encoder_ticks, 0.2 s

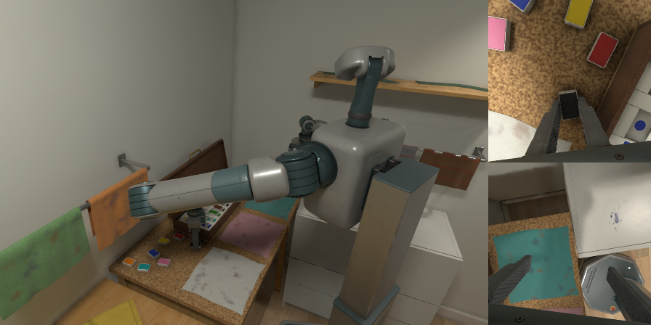R joints 42 59 -42 122 72 -105 -47, 484 -358 215, 0 0 -100, -99 -14 0, 128. L joints 69 47 -106 102 67 -64 118, 528 282 20, 0 0 -100, 83 -56 0, 29. Torso joints 882. Base. Camera -319 782 910, 66 -60 -44, -65 -75 4
2523,2716,1566,3440,2867,856,1516,128,2834,2583,845,3210,2815,1324,3395,29,882,0,0,2048

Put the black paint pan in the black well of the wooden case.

2523,2716,1566,3440,2867,856,1516,128,2859,2597,855,3241,2833,1296,3398,27,882,0,0,2048
